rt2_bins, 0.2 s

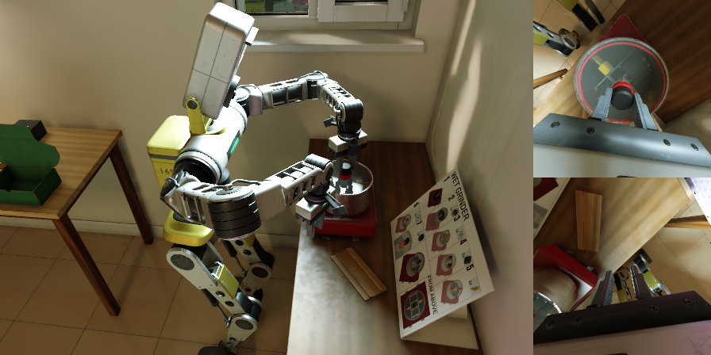R 368 -141 222, 0 0 -100, -46 -89 0, 30. L 426 141 218, 0 0 -100, 78 63 0, 35. Base. Camera 448 -844 1012, -21 73 -65, 97 23 -6

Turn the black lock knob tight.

0 128 128 128 128 128 128 185 128 128 128 128 128 124 255 128 128 128
